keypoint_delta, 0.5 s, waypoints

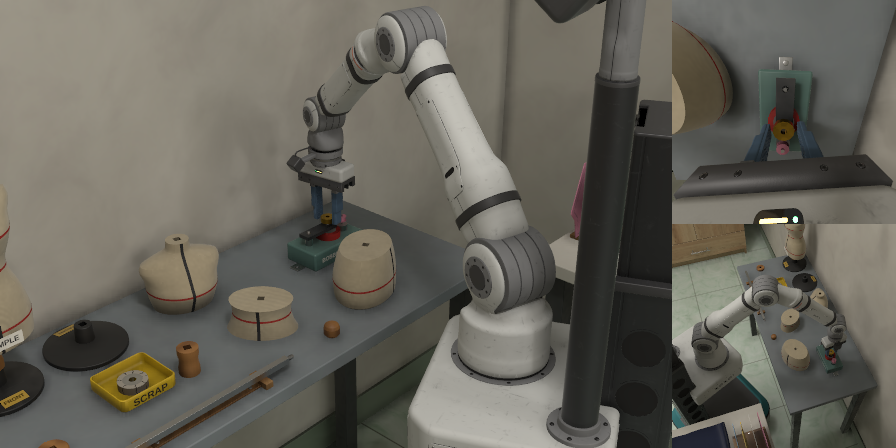R -37 897 1812, 0 100 0, -80 0 60, 37. Base. Camera 984, -1 45 89, 100 2 0

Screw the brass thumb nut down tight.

R499500500508499560497499441 B500500500
